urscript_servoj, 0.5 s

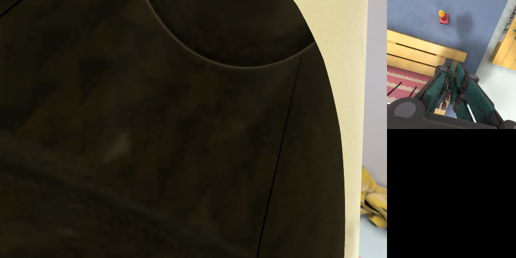R joints 128 11 28 82 -34 -56 -27, 860 -108 867, -1 0 -100, 85 -53 -1, 8. Torso joints 505. Camera 232 -288 1229, 83 18 -53, 25 -97 6
servoj([2.2299, 0.1915, 0.4852, 1.4374, -0.6020, -0.9849, -0.4698])
rq_move(237)
set_torso([0.505])

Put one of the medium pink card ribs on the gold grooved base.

servoj([2.2626, 0.1421, 0.5356, 1.3928, -0.5684, -1.0615, -0.4386])
rq_move(205)
